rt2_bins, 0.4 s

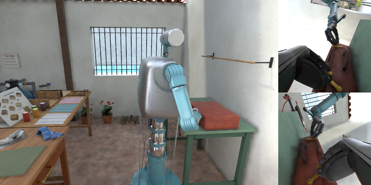R 362 69 94, 60 46 -66, 0 82 57, 4, tips 15 38 123, 21 60 126, 4 54 125. L 364 315 94, 60 -46 -65, 1 82 -57, 3, tips 15 -39 123, 21 -61 127, 4 -52 124. Base. Camera -255 -1202 682, 8 96 -27, 100 -8 0

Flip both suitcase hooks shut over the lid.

0 127 132 130 129 127 128 255 128 129 128 128 129 128 128 128 128 126 122 129 126 128 126 255 128 129 128 128 128 128 128 128 128 128 128 128
